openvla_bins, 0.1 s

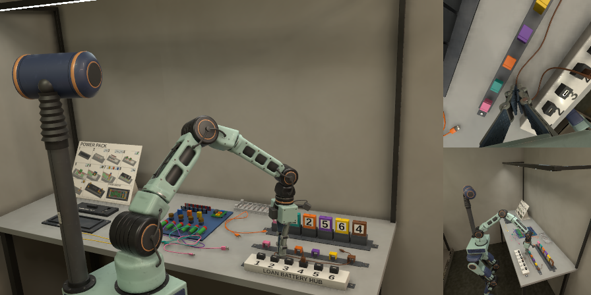R 213 366 1561, -2 97 24, 31 23 -92, 1. Base. Camera 1644, -6 -96 -26

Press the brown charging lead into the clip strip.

128 128 128 128 128 128 21 128 128 128
